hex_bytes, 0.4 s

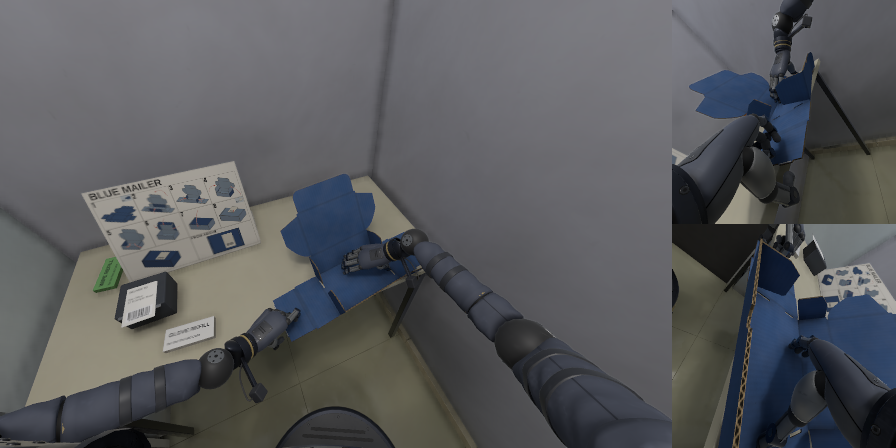R 102 697 445, -3 96 28, -100 -2 -7, 96, tips 15 -26 115, 21 119 116, 4 120 117, -13 120 113, -28 116 94. L -130 703 254, 25 91 32, -57 41 -71, 31, tips 16 -15 108, 16 -79 108, 6 -43 74, -10 -40 66, -21 -39 59. Base. Camera 703, 0 73 69, 100 0 0

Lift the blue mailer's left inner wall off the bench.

8008008008008008000007E68077FB8008008008008008008008008008008008008796C989B800800800AD0800800800800800800800800800800800800800800800800800800
